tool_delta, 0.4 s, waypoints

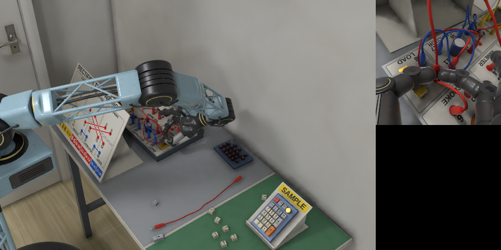R -87 1294 1442, -82 55 15, 10 -13 99, 3, tips 0 -16 160, 30 94 176, 0 10 161, -30 94 176. Base. Camera 1358, 0 65 76, 100 -1 0

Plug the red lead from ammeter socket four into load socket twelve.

R495504497499468498497t500521485i500500500m500469476r500500500 B500500500
